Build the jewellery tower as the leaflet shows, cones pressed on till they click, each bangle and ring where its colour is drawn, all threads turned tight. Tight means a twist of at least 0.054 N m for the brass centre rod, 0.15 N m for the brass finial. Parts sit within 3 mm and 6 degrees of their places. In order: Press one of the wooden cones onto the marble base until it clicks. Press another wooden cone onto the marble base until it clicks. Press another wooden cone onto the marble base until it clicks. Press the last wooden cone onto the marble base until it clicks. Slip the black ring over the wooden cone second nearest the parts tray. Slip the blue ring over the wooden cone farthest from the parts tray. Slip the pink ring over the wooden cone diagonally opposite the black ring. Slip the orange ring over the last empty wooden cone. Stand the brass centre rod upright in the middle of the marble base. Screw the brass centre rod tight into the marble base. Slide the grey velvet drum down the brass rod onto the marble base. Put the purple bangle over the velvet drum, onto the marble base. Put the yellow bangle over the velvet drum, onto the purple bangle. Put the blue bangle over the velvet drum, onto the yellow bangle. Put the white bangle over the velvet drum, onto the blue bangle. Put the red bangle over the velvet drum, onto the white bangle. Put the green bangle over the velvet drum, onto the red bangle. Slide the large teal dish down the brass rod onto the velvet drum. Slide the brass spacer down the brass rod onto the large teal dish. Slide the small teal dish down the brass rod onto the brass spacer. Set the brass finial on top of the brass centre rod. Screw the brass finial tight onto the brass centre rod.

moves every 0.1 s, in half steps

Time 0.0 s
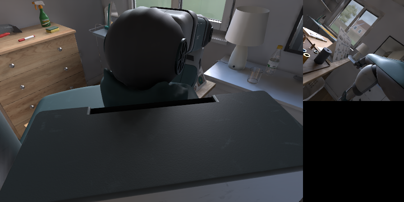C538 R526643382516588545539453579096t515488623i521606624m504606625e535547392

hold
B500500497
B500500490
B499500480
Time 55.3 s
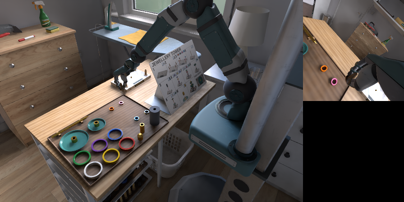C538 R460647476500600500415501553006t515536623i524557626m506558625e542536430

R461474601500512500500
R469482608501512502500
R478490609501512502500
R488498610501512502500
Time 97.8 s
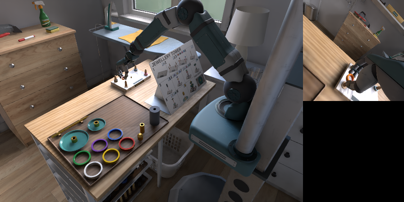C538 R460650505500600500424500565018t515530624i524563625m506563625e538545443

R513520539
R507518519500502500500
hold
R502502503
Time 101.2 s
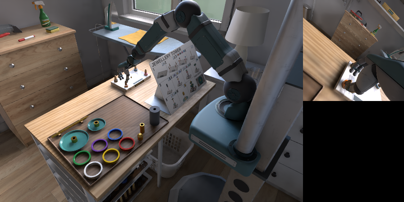C538 R459655505495600500427496568031t515524624i524570625m506570625e537547444

R445478414495498515500
R443488411494498516500
R440492410494498516500
R439496409495496518500
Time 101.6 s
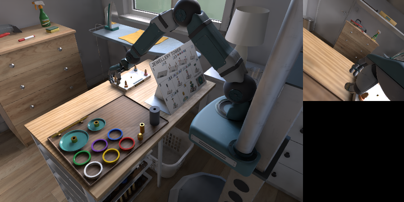C538 R447652487483599496427490567031t515524624i524570625m506570625e534544436

R439498409493496519500
R440500407492498517500
R440504407489496516500
R440506407489496516500
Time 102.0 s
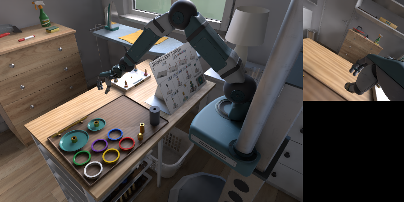C538 R435651468472595490427485566031t515524624i524570625m506570625e530545430

R442508409489496516500
R442508409489496516500
R442512409488496518500
R442516409486496516500
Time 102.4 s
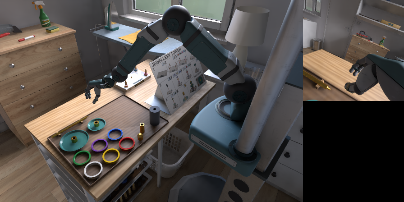C538 R423653449461590482427482566031t515524624i524570625m506570625e524549423

R441522412486496516500
R443526415486496516500
R455530429489496512500
R468530447491498508500
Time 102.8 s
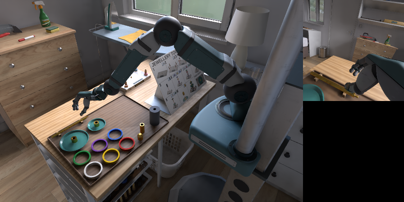C538 R411658432454584473427481565031t515524624i524570625m506570625e517556418

R482526469494498506500
R490520485
R497510495
hold
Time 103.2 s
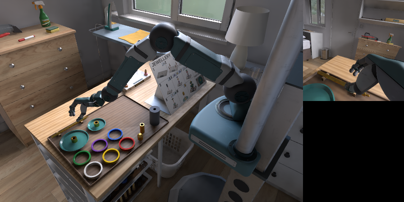C538 R408662428452582470427481565031t515524624i524570625m506570625e514560416

hold
R500514500t501505500i500495500m500495500
R500530500t501504499i500498499m500498499
R500536500t500504500i500496500m500496500
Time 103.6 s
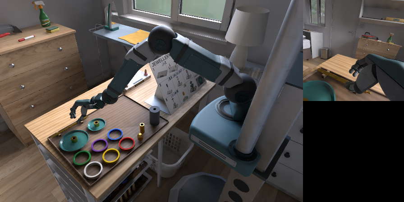C538 R408666428452582470427481565024t515527624i524567625m506567625e513562417

R500530500t500503500m500499500
R501524502t500501500
R501518502t500503500m500498500
R500510500t500499500m500499500
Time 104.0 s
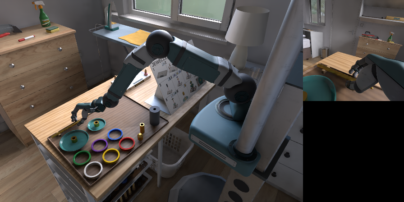C538 R408671428452582470427480565020t515530624i524565626m506564625e511566417

hold
Rm500501501
Rm500502501
Rt500504500i500495500m500497501
R500502500m500496501
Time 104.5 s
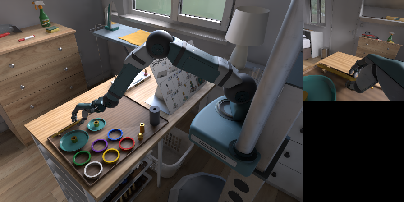C538 R409671428452582471427480565018t515530624i524563626m506563625e510566417

Rt500504500i500494500m500496500
R500500500t500504500i500495500m500495500
hold
Rt500504500
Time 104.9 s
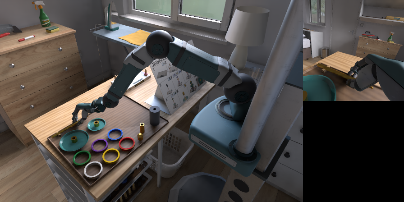C538 R409671428452582470427480565009t515534624i524558626m506558626e511566417

Rt500502499i499497499m500498499
Rt501509497i499494498m500495497
R500496500t501515495i498491497m499492496
R500482500t502517494i498491496m499491496
R502460503t502517494i498491497m499491496
R509436513504500500500t502517494
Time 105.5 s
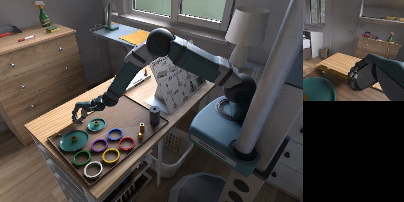C538 R408667428452582471427480565004t515536624i523554625m506557625e512563417

R518420529513498499500m500491496
R530416550522494498500i499494498
R538424566530492495500t501514495i500497499
R544438576533492493500t500511496i500499499m500493496
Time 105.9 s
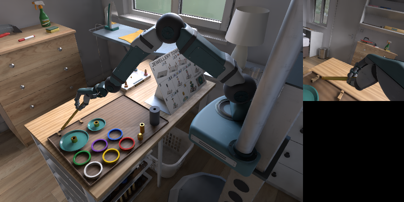C538 R414652438454587481424473559001t517538623i523551624m506557625e520551419

R546446580535492492500t499509497m500493497
R547454581537492491500t498507497i500501500m500494497
R546458580536492489500i500502501m499493497
R546464580536492489500
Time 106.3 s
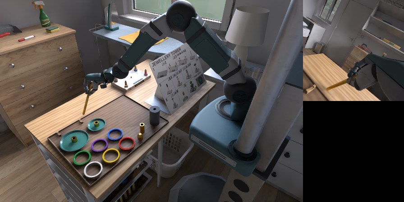C538 R424642455460592501419464546002t517537623i523552624m506557625e529543423

R546468580536492489500t498509497i499497499
R547470581535492487500t498510497i499496498m500492496
R547474581535494487500t498511496i499496498m500491496
R546476582535494487500
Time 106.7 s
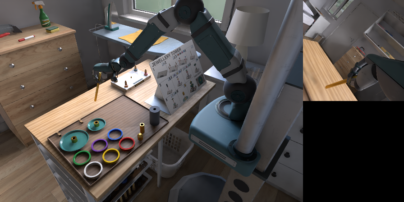C538 R433636472467592523414461532001t516538623i522550623m506557625e535539427

R546478582535494484500i500499500
R547480581534494483500
R547482581534494483500
R547484581533494481500t498509497
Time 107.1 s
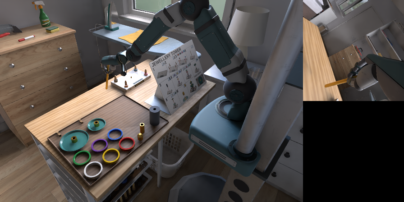C538 R443632489475587544408465518000t516538623i523550623m506557626e540537431

R547486581533494481500
R547488581533494481500t497508498
R547490581532494479500t497507497i501500500m500492496
R547492581531494478500t497507498m500493497
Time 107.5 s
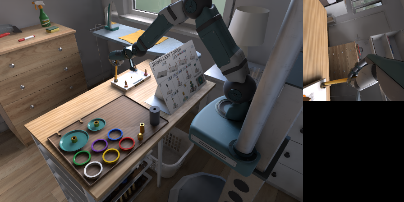C538 R452629507484577562403475506001t516537624i523550623m506557625e543537435

R547494581529496479500t497506498i500501501m500494497
R547498581529496479500t497505498i500502501
R546502580531494478500
R542508573528494477500t497504498m499495497
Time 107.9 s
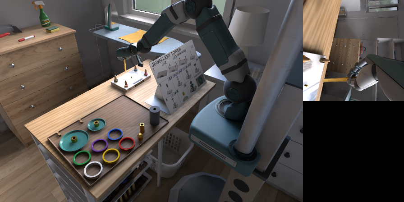C538 R461628524492564577401490498002t516537623i523551624m507557626e545539440

R538514563523496480500t497504499m499494497
R527516542514498489500t497506498i500499499
R514516522508500495500t498509497i499498499m500492496
R507508507503500498500
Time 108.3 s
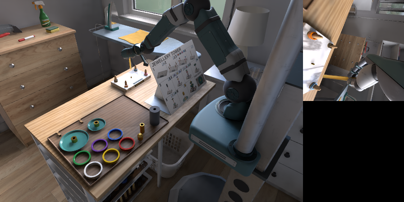C538 R467631533496555584400500496002t515536623i523551624m506557625e544542445

Rt499510497
Ri500498499m499491496
hold
R500500500t499509497m499492496
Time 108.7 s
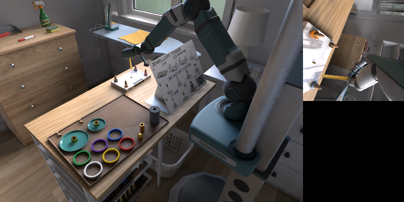C538 R467632534497555584400500496002t515537623i523551624m506557625e544542445

R500500500492504503500t499508497
R498498501484508505500i499499500
R498498501477512505500t499507498
R500498500474514507500t499508498
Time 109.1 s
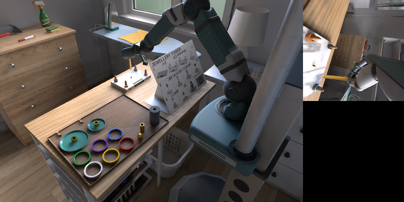C538 R467632534499562578400497501002t515537623i523551624m506557625e545542445

R500500500474516507500
R498500501473516506500
R498502501474516505500t499507498m500493498
R498502501477514505500t499506498m500494498
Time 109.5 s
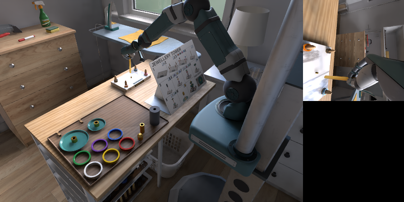C538 R467633533504577564401494513002t515537624i522551624m506557625e545542446

R500502500483512504500t498505498i501500500
R500502500489508502500t498503499i501501500m500495497
Rt499502499
R500500500i500502501m500496498
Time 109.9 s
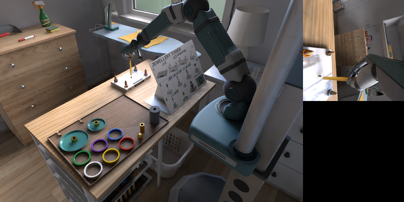C538 R467634533506582557402494519003t515535624i523551624m507557626e544543447

Rm499495498
Rt499507498i500499500m499495498
R500498500498502501500m499494497
R498496501491504497500
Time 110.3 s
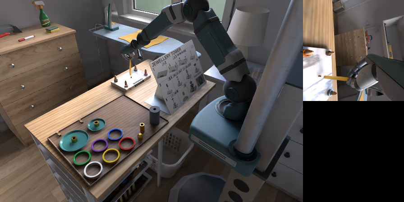C538 R467634533506582557402494520003t515536624i523551624m506557625e544543447

R497494502484506494500
R496494505481506493500
R498494504484506494500t499505499
R498496501490504495500m500495498
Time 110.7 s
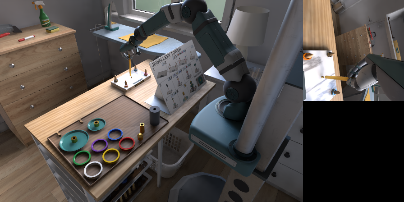C538 R466633533512588546403501524003t515536624i523551624m506557625e543545448

R500498500
R502498499500500500500i500501500
Rt499503499m500496498
R500498500t499502499
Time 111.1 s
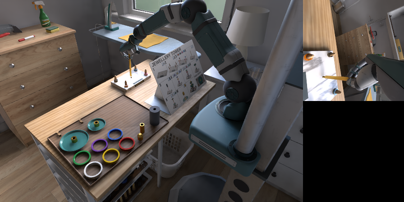C538 R467633533513588545403502525003t515536624i523551624m506557626e543545448

Rt499501500i500502501m500497499
R500498500497500499500t499502499
R500498500496502498500t499504499i500500501m500496499
R501498502496502498500m500497499
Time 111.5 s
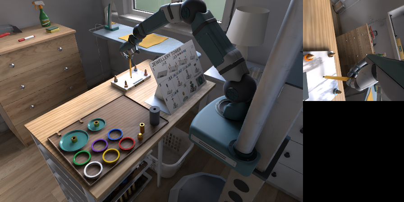C538 R466633533514589543403503525005t515535624i523553625m507557626e543546449

Rt499503499
R502498499t499502499i500500499
Ri500501500
Rt500501500m500498499
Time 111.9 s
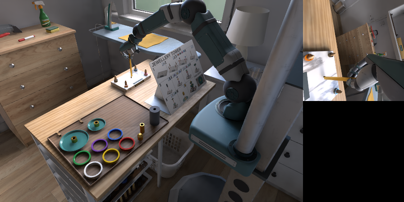C538 R467633533515589542403504525005t515534624i523552625m507557626e543546449

R500502500t500502499i500501500
R500506500498502501500t500504499m500497498
R500508500
R500510500t500505499i500499500m499496498
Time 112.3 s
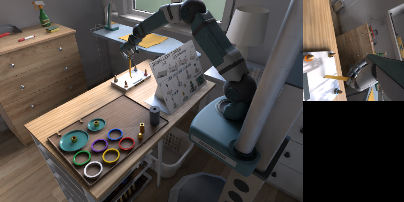C538 R466633533515590542404504526005t515535624i523553625m507557625e542546449

R500514500t500509498i500497499m499494498
R502514499t501510497i499496499
R502512499
Rt501507498i500499500m500495498
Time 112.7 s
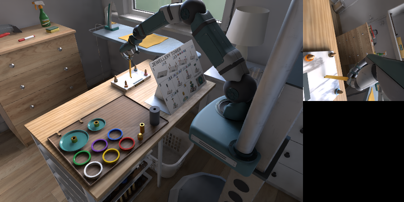C538 R467634533515590542404503526002t515537624i523550624m506557625e542547449

Rt501505499i500501500
Rt500504499m500496498
Rt500503500i500502501m500496499
R499502498t500503499m500497499
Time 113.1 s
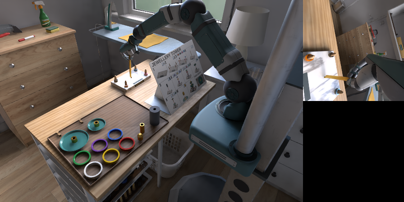C538 R467635533515590542404504526004t515535624i523552625m507557625e542547449

R499494498
R500488500t500503499
R500486500t500502500i501501500
Rt499502500m500497499
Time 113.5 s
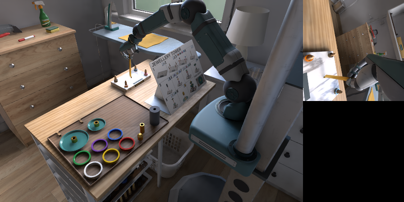C538 R467633533515590542404504526005t516534625i523552625m507557626e542546449

R500494500m500498499
Rt499502499
hold
hold
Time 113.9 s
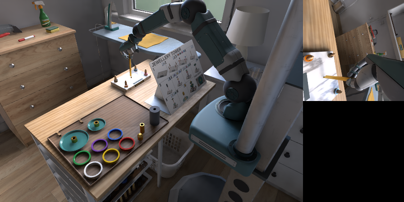C538 R467632533515590542404504526006t516534625i524553625m507557626e543546449

hold
R500504500
R500508500501498497500
R500512500
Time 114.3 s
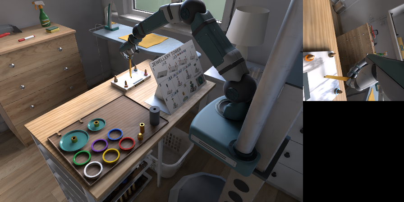C538 R466634533515590542403505525006t516534624i524553625m507557626e542546449

R500512500501498497500
R500512500
R500512500t500503499
Rt500504499i500499500m499498499
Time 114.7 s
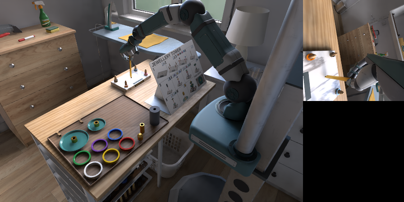C538 R466636533516589542403505525005t515535624i524553625m507556625e542547450

Rt500505499m499497499
hold
Ri499499499
Rt500503499
R500494500t500502499i500501500m500498499
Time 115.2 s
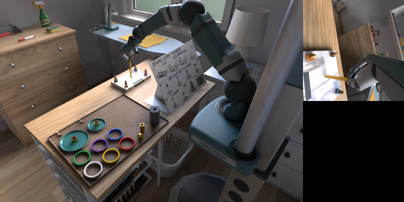C538 R466636533516589542403506525003t515535624i523551624m506557625e542547450

R500488500
R500484500t500504499m500497499
R500482500t500506499i500499500m500496499
Rt500507498i499498499m500495498
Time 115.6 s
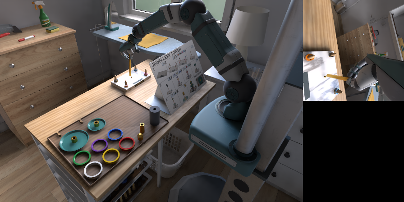C538 R466633533516589542403505525003t516537624i524552625m506557626e542546449

Rt500505499
Rt499503499m500496498
Rt498501500i501501501
Rt498501500i501502501m500497499
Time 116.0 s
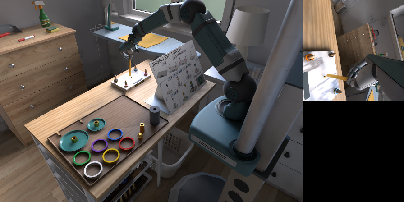C538 R466633533516589542403505525003t516536624i523551625m507557626e542546449

R499502498501496497500t498501500
R500506496502492492500
R500506496502492492500t499501499
R501506497501494494500t500501500i500504501m500502500
